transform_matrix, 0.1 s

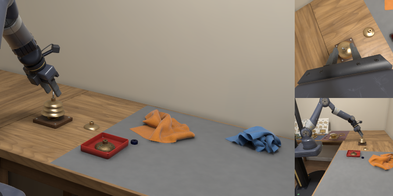R 677 71 918, 53 -22 -82, -38 -92 0, 40. Base. Camera -688 -541 1403, 93 19 -31, 22 -97 8
matrix: 0.758 -0.381 0.530 0.677 -0.313 -0.925 -0.217 0.071 0.573 -0.001 -0.820 0.918; gripper: 0.040
base: 0.000 0.000 0.000

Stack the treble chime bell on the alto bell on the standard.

matrix: 0.745 -0.419 0.520 0.675 -0.343 -0.908 -0.240 0.046 0.572 0.000 -0.820 0.941
